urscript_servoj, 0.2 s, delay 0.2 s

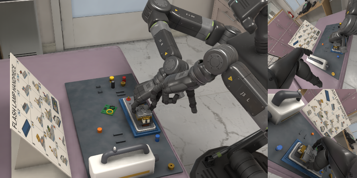R joints 131 25 -109 117 67 -86 93, 526 -86 83, 0 -21 -98, 100 -4 0, 34, tips 15 12 124, 15 78 125, 7 44 63, -10 42 56, -22 41 51. L joints 127 48 -70 104 99 -85 21, 521 149 291, 0 0 -100, -77 64 0, 96, tips 15 12 123, 24 -105 124, 6 -106 125, -10 -40 66, -21 -39 60. Torso joints 96. Camera 922 867 950, -28 -75 -60, -94 33 3
servoj([2.2816, 0.4373, -1.9057, 2.0496, 1.1637, -1.4948, 1.6156]) # right
rq_move(165) # right
set_thumb([0.015, 0.012, 0.124]) # right
set_index([0.015, 0.078, 0.125]) # right
set_middle([0.007, 0.044, 0.063]) # right
set_ring([-0.010, 0.042, 0.056]) # right
set_little([-0.022, 0.041, 0.051]) # right
servoj([2.2176, 0.8346, -1.2135, 1.8100, 1.7197, -1.4792, 0.3689]) # left
rq_move(0) # left
set_thumb([0.015, 0.012, 0.123]) # left
set_index([0.024, -0.105, 0.124]) # left
set_middle([0.006, -0.106, 0.125]) # left
set_ring([-0.010, -0.040, 0.066]) # left
set_little([-0.021, -0.039, 0.060]) # left
set_torso([0.096])

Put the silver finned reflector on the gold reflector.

servoj([2.2775, 0.4384, -1.9087, 2.0513, 1.1577, -1.4920, 1.6151]) # right
rq_move(161) # right
set_thumb([0.015, 0.011, 0.124]) # right
set_index([0.015, 0.079, 0.125]) # right
set_ring([-0.010, 0.041, 0.056]) # right
set_little([-0.021, 0.041, 0.051]) # right
servoj([2.2171, 0.8364, -1.2177, 1.8190, 1.7095, -1.4775, 0.3908]) # left
rq_move(56) # left
set_thumb([0.015, -0.003, 0.124]) # left
set_index([0.024, -0.090, 0.125]) # left
set_middle([0.006, -0.092, 0.125]) # left
set_ring([-0.010, -0.040, 0.067]) # left
